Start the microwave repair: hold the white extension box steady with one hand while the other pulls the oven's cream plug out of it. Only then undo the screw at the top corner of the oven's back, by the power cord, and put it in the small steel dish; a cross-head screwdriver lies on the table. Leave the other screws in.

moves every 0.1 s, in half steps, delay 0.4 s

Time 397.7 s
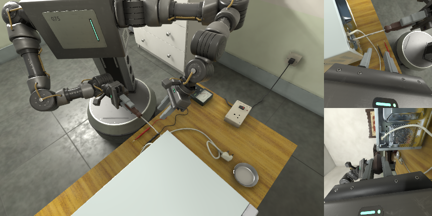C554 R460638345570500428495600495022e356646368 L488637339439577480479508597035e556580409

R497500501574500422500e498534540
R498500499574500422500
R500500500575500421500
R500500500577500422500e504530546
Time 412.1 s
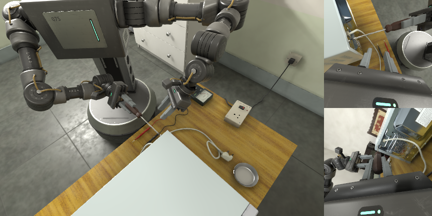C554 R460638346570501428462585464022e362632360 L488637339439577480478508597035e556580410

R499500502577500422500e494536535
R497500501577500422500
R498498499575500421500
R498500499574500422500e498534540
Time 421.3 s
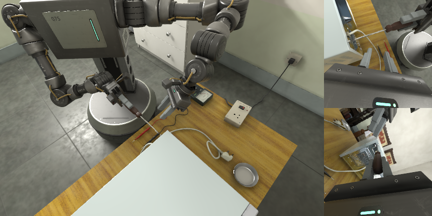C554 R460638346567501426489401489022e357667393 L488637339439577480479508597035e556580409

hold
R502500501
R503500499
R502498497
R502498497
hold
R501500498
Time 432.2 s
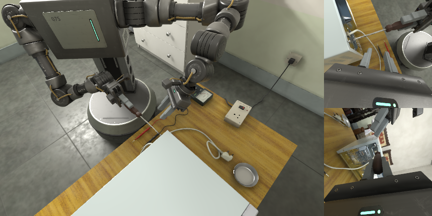C554 R460638346567500425496400496022e357668394 L488637339439577481479508597035e556580409

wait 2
R501500498
R502500497
hold
R501498498e499494490
R503498499
R503500499498500503500
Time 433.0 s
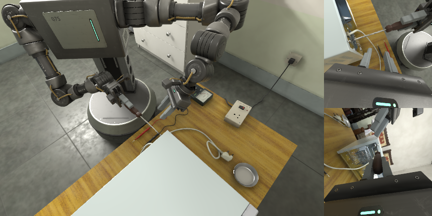C554 R460638346567500425496400496022e357668394 L488637339439577480479508597035e556580409

R501500498484500516500
R502500497468500532500
R502500497451500550500
R501498498437500566500e493472455
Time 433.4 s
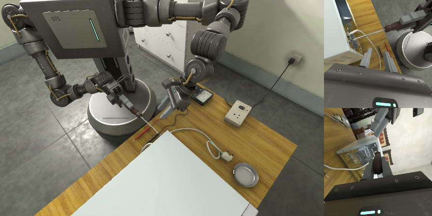C554 R460638345567500425496400496022e357667393 L488637339439577480479508597035e556580409

R502498497429500572500
R502498497427500576500
R504498498428500574500e497464452
R505498496427500576500
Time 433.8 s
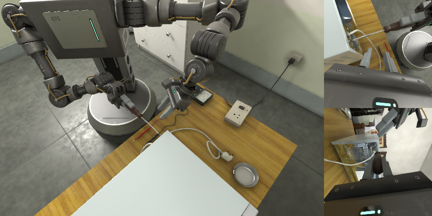C554 R460638345567499425518403517022e357665390 L488637339439577480479508597035e556580409

R505500496425500575500
R505500496425500575500e500458456
R505498496425500575500
R505498496427500576500
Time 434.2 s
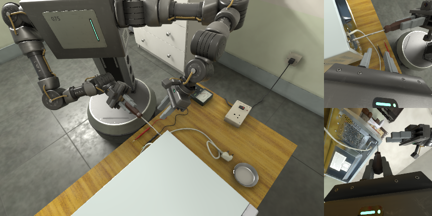C554 R460638345567498426561444557022e356658380 L488637339439577480479508597035e556580409

R505498496426500578500e507454460
R505500496425500575500
R505500496425500575500e512448463
R505500496425500575500
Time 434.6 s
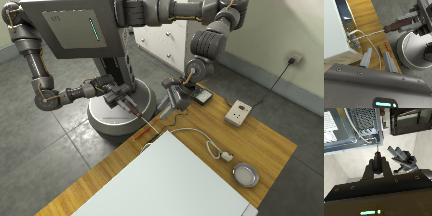C554 R461638345569497428572515568022e356651372 L488637339439577480479508597035e556580409

R505498496427500576500
R505500496429500572500e518450473
R506500494453500547500
hold
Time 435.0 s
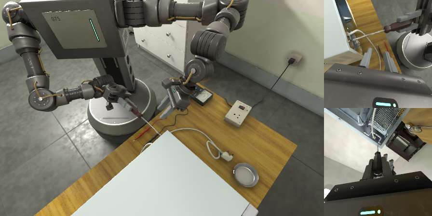C554 R461638345570498429545579542022e357642365 L488637339439577480479508597035e556580409

R506498494495500504500
hold
hold
R496500502
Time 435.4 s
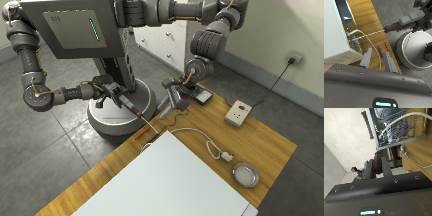C554 R461638345571500429502600502022e360634360 L488637339439577480479508597035e556580409

R493500508503500495500e489526512
R496498507529500468500e472568537
R496498502560500440500e470578545
R497500501573500424500
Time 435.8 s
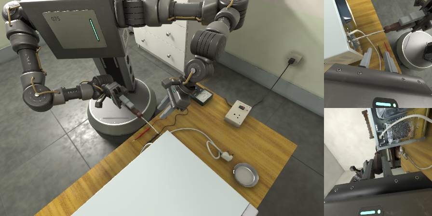C554 R461638345571500429501600501022e360633360 L488637339439577480479508597035e556580409

R498498499575500421500
R500498500575500421500e492540535
R499498502577498422500
R497500501577498422500
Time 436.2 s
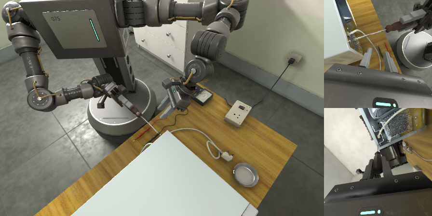C554 R460638346571499429522595521022e356644366 L488637339439577480479508597035e556580409

R497500501577500422500e499536538
R498500499578500420500
R500498500575500421500
R498500499575500421500e507532545
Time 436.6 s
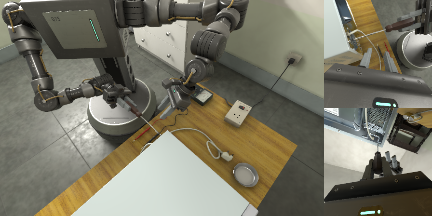C554 R460638346570498428565544562022e354653374 L488637339439577480479508597035e556580409

R500500500577500422500
R500500500576500423500e508526543
R499500502576500423500
R499500502575500421500e506514526
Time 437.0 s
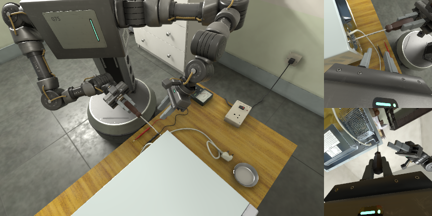C554 R460638346568498427566457562022e355663385 L488637339439577481479508597035e556580409

R499500502570500425500e502502504
R500500500546500452500
Re500498496
hold
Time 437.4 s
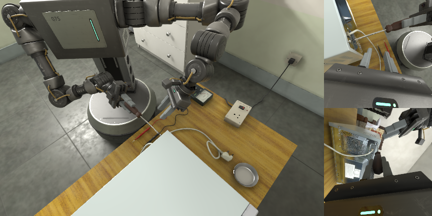C554 R460638346567499426531409529022e357667393 L488637339439577481479508597035e556580409

R498498499500500500500
hold
R500498500
R503500499
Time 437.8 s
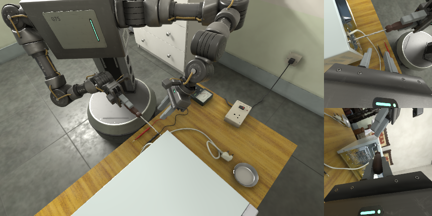C554 R460638346567500426496400496022e357667393 L488637339439577481479508597035e556580409

R504500498
hold
R501500498
R501500498
